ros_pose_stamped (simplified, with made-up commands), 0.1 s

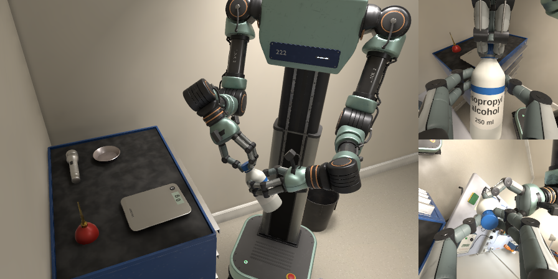R 529 -62 221, 13 66 -74, 6 74 67, 18, tips 0 -18 144, 12 16 146, -12 19 145. L 537 -24 184, -4 -91 -40, -99 8 -8, 47, tips 0 33 145, 12 -31 146, -12 -32 146. Camera 1272 130 808, -77 -32 -55, -38 92 1
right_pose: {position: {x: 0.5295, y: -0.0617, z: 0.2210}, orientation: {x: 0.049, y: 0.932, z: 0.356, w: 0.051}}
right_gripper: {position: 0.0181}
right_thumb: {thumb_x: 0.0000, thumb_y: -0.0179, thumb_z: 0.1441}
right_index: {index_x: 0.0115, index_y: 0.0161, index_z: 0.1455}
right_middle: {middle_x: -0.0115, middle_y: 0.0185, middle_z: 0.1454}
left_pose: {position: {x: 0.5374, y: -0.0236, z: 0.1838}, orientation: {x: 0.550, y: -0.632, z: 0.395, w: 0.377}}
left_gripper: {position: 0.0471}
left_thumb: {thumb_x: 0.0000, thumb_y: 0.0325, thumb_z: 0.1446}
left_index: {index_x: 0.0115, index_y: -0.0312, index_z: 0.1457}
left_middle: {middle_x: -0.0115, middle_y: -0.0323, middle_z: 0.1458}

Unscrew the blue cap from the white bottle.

right_pose: {position: {x: 0.5295, y: -0.0613, z: 0.2201}, orientation: {x: 0.016, y: 0.933, z: 0.354, w: 0.060}}
right_gripper: {position: 0.0031}
right_thumb: {thumb_x: 0.0000, thumb_y: 0.0104, thumb_z: 0.1297}
right_index: {index_x: 0.0115, index_y: -0.0057, index_z: 0.1357}
right_middle: {middle_x: -0.0115, middle_y: -0.0072, middle_z: 0.1338}
left_pose: {position: {x: 0.5373, y: -0.0239, z: 0.1845}, orientation: {x: 0.548, y: -0.633, z: 0.392, w: 0.381}}
left_gripper: {position: 0.0325}
left_thumb: {thumb_x: 0.0000, thumb_y: -0.0017, thumb_z: 0.1313}
left_index: {index_x: 0.0115, index_y: -0.0048, index_z: 0.1381}
left_middle: {middle_x: -0.0115, middle_y: -0.0050, middle_z: 0.1381}
